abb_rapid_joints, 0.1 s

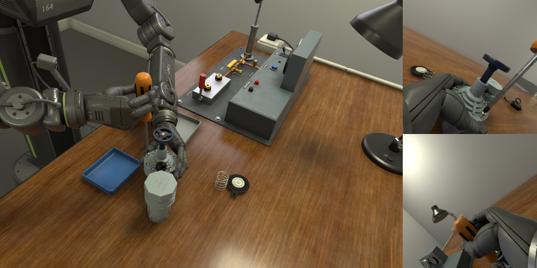R joints 57 71 -70 103 22 16 140, 565 -213 251, 16 99 -4, 99 -16 6, 11, tips 13 28 104, 20 52 104, 6 51 105, -8 35 49, -18 33 44. L joints 50 -3 -71 58 -1 -12 127, 601 -223 70, 8 -95 -31, -100 -8 0, 71, tips 12 1 105, 18 -86 105, 3 -79 106, -10 -78 103, -23 -77 90. Torso joints 637. Camera 840 -581 566, -29 69 -67, 87 49 12
T_ROB_R: MoveAbsJ [56.9,71.4,-70.0,103.0,22.5,16.2,139.6], vmax, fine, tool0;
T_ROB_R: g_MoveTo 10.9;
T_ROB_R: Set_thumb [13.4,27.8,103.6];
T_ROB_R: Set_index [20.1,51.8,104.3];
T_ROB_R: Set_middle [5.6,50.9,104.9];
T_ROB_R: Set_ring [-8.2,34.5,48.6];
T_ROB_R: Set_little [-17.8,33.4,44.0];
T_ROB_L: MoveAbsJ [49.9,-2.9,-70.5,57.9,-0.7,-12.2,126.5], vmax, fine, tool0;
T_ROB_L: g_MoveTo 70.8;
T_ROB_L: Set_thumb [12.2,1.1,104.7];
T_ROB_L: Set_index [18.2,-85.6,105.0];
T_ROB_L: Set_middle [3.5,-79.0,106.0];
T_ROB_L: Set_ring [-9.9,-78.4,102.7];
T_ROB_L: Set_little [-23.0,-77.4,90.3];
Set_torso [637.3];

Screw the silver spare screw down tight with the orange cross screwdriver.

T_ROB_R: MoveAbsJ [25.1,64.5,-32.5,112.9,31.6,-5.2,121.5], vmax, fine, tool0;
T_ROB_R: g_MoveTo 0.0;
T_ROB_R: Set_thumb [14.6,47.7,96.0];
T_ROB_R: Set_index [18.6,42.2,101.3];
T_ROB_R: Set_middle [4.7,39.7,99.9];
T_ROB_R: Set_ring [-8.4,34.7,48.1];
T_ROB_R: Set_little [-17.5,33.7,44.1];
T_ROB_L: MoveAbsJ [50.0,-2.8,-70.6,57.8,-0.5,-12.2,126.6], vmax, fine, tool0;
T_ROB_L: g_MoveTo 55.7;
T_ROB_L: Set_thumb [11.9,-18.8,105.7];
T_ROB_L: Set_index [15.8,-77.1,107.0];
T_ROB_L: Set_middle [3.4,-65.0,104.7];
T_ROB_L: Set_ring [-9.0,-75.9,102.8];
T_ROB_L: Set_little [-23.0,-77.5,90.3];
